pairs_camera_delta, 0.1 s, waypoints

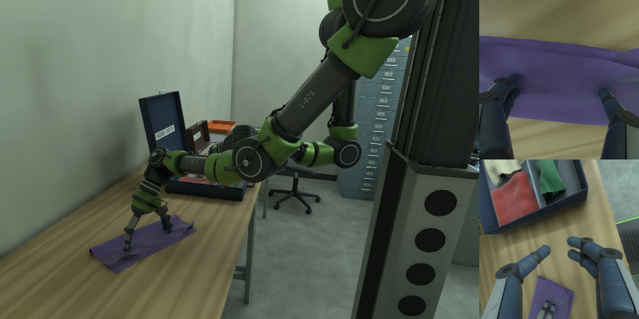R -77 75 1079, -13 72 69, 89 39 -25, 25, tips 0 -22 146, 12 21 146, -12 20 146. L -278 235 915, -4 95 32, -65 22 -73, 123, tips 0 71 145, 12 -69 147, -12 -69 147. Base. Camera 1356, 5 -95 -31

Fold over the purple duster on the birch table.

R: position x=+0 y=+0 z=+1 rotation rx=-0.2 ry=-0.2 rz=+0.0 grip=-1 thumb thumb_x=+0 thumb_y=+0 thumb_z=+0 index index_x=+0 index_y=+0 index_z=+0 middle middle_x=+0 middle_y=+0 middle_z=+0 | L: position x=+7 y=+2 z=+1 rotation rx=-0.2 ry=+5.2 rz=+1.6 grip=-3 thumb thumb_x=+0 thumb_y=-3 thumb_z=+1 index index_x=+0 index_y=+0 index_z=-1 middle middle_x=+0 middle_y=+0 middle_z=+0 | base forward=+0 left=+1 turn_left=+0.0
